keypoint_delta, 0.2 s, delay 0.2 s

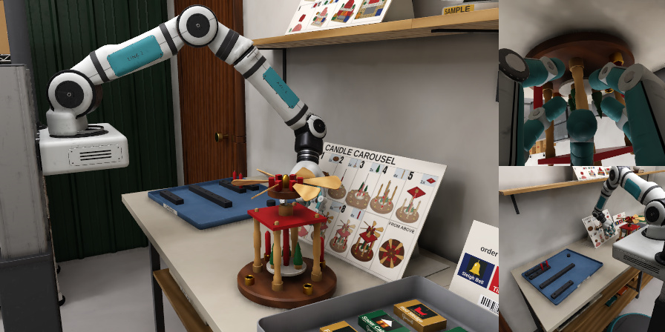R 128 390 1119, -14 81 -56, 18 -54 -82, 43, tips 0 -39 147, 23 -7 147, 17 23 147, 13 -17 93, -23 -7 146. Base. Camera 506, -1 22 98, 100 2 0

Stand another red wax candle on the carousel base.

R441493547455498537520540542t500500500i500500500m500500500r499500500l501500500 B500500500
